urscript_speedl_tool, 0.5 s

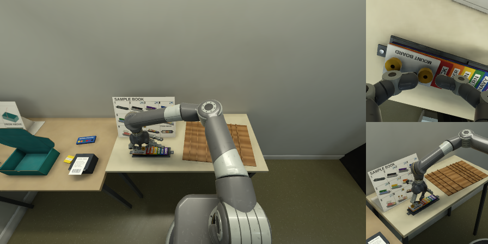R -261 841 488, -2 100 0, 97 2 26, 24, tips 0 -25 158, 30 124 157, 0 22 160, -30 124 157. Base. Camera 898, 0 76 65, 100 0 0

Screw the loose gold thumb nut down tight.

speedl(in_tool([0.002, -0.002, 0.000, 0.01, -0.04, -1.98]), a=5)
rq_move(215)
set_thumb([0.000, 0.000, 0.000])
set_index([0.000, 0.000, 0.000])
set_middle([0.000, 0.000, 0.000])
set_ring([0.000, 0.000, 0.000])
set_base([0.000, 0.000, 0.000])
